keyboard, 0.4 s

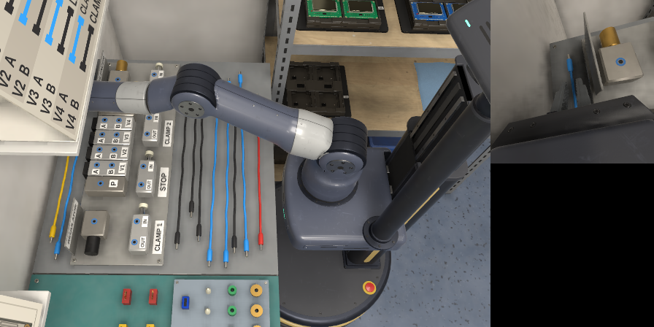R -408 1037 799, -6 74 67, 100 -1 9, 18. Base. Camera 1073, 3 88 48, 100 -4 0

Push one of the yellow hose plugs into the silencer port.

> a1 f16 s1
